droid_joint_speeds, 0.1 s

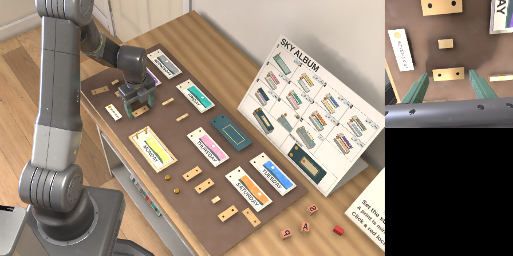R joints 5 45 99 0 35 130, 492 -101 43, 0 0 -100, 71 -71 0, 72. Torso joints 473. Base. Camera -429 -420 1208, 59 9 -80, 15 -99 0

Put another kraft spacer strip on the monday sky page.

[0.00, 0.06, 0.00, 0.00, -0.06, 0.00, 0.35, 0.000, 0.000, 0.000, 0.00]
